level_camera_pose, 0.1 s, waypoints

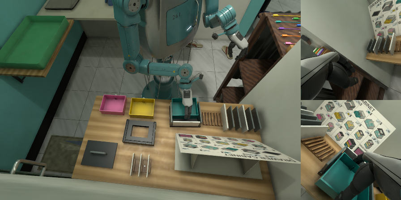R 160 817 395, 4 100 -1, -3 -1 -100, 96, tips 16 -16 121, 22 109 122, 5 107 125. L 415 650 610, 10 99 -2, -80 9 59, 16, tips 15 -31 124, 21 -62 125, 4 -62 125. Base. Camera 878, -5 88 48, 100 6 0
R540704349504600499497499400096t500500500i500500500m500500500 L604663402510599498420509559016t500500500i500500500m500500500 B500500500

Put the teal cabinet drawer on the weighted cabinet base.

R540706349499600500497500400094t499513503i499487504m500489502 L604663403511599498420510559016i500500499
